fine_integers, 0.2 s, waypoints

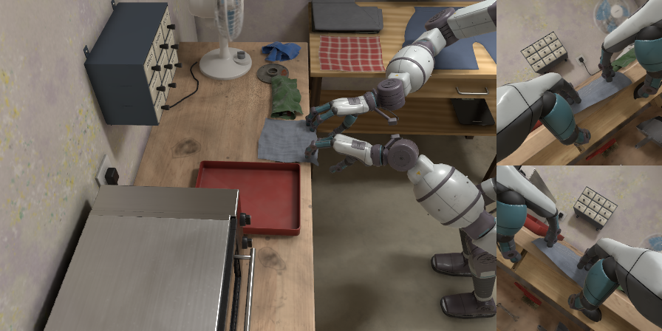R 678 -119 809, 59 13 -80, 78 18 60, 71, tips 21 15 153, 30 101 154, 6 111 154. L 679 23 810, 58 -12 -80, -78 17 -60, 72, tips 21 -15 153, 29 -102 154, 5 -112 154. Base. Camera 791 1004 1855, 9 -67 -74, -100 -9 -4
67814,-11893,80921,16567,20664,6883,7057,2139,1537,15298,2994,10142,15445,575,11127,15417,67885,2342,80996,-16691,20660,-6799,7218,2135,-1466,15307,2942,-10223,15408,535,-11225,15444,0,0,0

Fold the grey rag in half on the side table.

68134,-11827,81354,16499,20561,7042,6508,2134,1827,15298,2994,9644,15445,574,11142,15400,68204,2229,81331,-16652,20584,-6941,6679,2131,-1716,15307,2940,-9675,15409,529,-11225,15443,23,-16,0
